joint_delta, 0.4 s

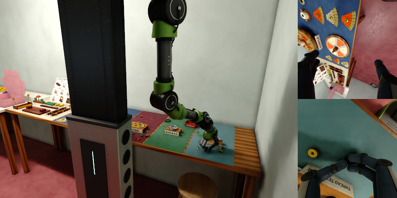R joints 31 -6 73 -28 -32 -137, 377 -430 807, 0 0 -100, -59 81 0, 0, tips 0 -9 129, 12 10 131, -12 6 130. L joints 33 -23 128 -28 -111 -35, 281 427 1048, 33 34 -88, -94 6 -33, 126, tips 0 75 145, 12 -74 147, -12 -74 147. Torso joints 834. Base. Camera -689 -454 1441, 89 36 -29, 38 -93 0

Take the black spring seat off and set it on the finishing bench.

R501501497499502501510t500494501i500506500m500507501 B500500500
